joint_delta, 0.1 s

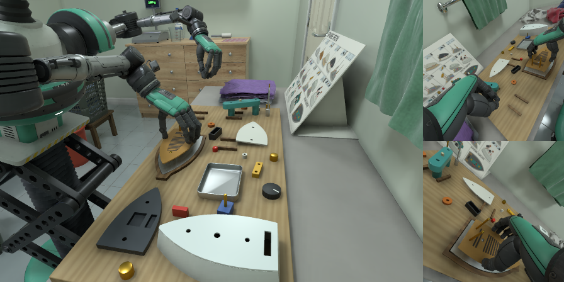R joints 108 23 -100 121 -127 89 -79, 446 24 62, 1 -3 -100, 100 -2 2, 69, tips 14 5 124, 21 88 125, 4 90 126, -12 81 122, -27 84 109. L joints 54 97 -34 116 116 -59 -7, 451 311 157, -13 -22 -97, -87 49 1, 0, tips 14 -43 124, 21 -52 126, 4 -53 125, -13 -51 121, -28 -53 109. Torso joints 174. Base. Camera 669 -533 364, -21 85 -48, 98 21 -4

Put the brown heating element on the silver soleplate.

R495499494498492497503486t502524498i500487499m500492499r500500500l500500500 Lt500497499i500504499m500500500r500500500l500500500 B500500500
